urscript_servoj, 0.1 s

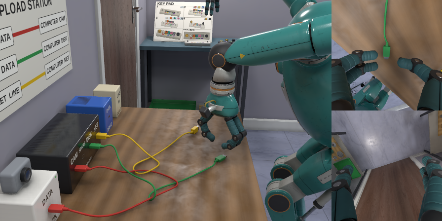R joints 155 83 -105 82 -64 103 119, 527 -342 299, 0 0 -100, 0 100 0, 126, tips 0 -75 146, 12 74 147, -12 74 147. L joints 112 143 -102 128 99 -72 164, 254 511 50, -2 -3 -100, 93 -38 -1, 33, tips 0 27 129, 12 -23 131, -12 -23 131. Torso joints 347. Base. Camera 73 1307 474, 36 -85 -38, -92 -39 1
servoj([2.7035, 1.4432, -1.8286, 1.4315, -1.1125, 1.8034, 2.0820]) # right
rq_move(0) # right
set_thumb([0.000, -0.075, 0.146]) # right
set_index([0.012, 0.074, 0.147]) # right
set_middle([-0.012, 0.074, 0.147]) # right
servoj([1.9514, 2.4912, -1.7804, 2.2330, 1.7347, -1.2632, 2.8671]) # left
rq_move(189) # left
set_thumb([0.000, 0.027, 0.129]) # left
set_index([0.012, -0.023, 0.131]) # left
set_middle([-0.012, -0.023, 0.131]) # left
set_torso([0.347])
set_base([0.000, 0.000, 0.0000])

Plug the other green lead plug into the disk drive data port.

rq_move(197) # left
set_thumb([0.000, 0.024, 0.130]) # left
